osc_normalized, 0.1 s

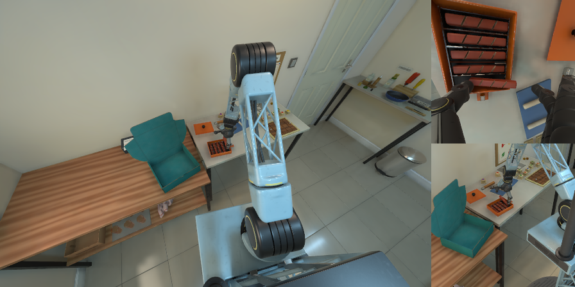R 743 -57 65, 26 1 -97, 97 3 26, 123, tips 0 -75 176, 30 118 162, 0 72 178, -30 115 165. Camera 15 187 918, 63 -14 -77, -22 -98 0

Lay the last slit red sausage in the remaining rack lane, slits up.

[0.115, 0.001, 0.016, 0.001, 0.025, 0.003, -0.86, 0.000, -0.030, 0.000, 0.000, 0.000, 0.000, 0.000, 0.021, 0.001, 0.000, 0.008, -0.011]
